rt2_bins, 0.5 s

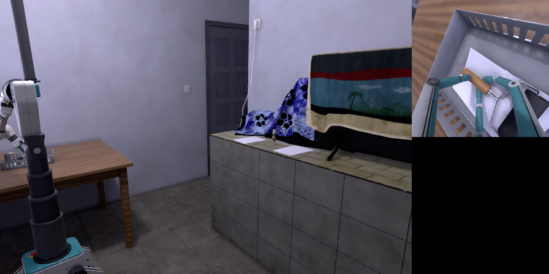R -60 -826 773, -51 12 -85, 83 -19 -53, 30, tips 0 -33 200, 14 5 201, -15 5 201. Base. Camera 163 1663 1403, -61 -76 -22, -78 63 -2

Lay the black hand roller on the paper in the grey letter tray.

0 128 128 128 128 128 128 184 128 126 128 154 138 133 102 139 132 128 128 128
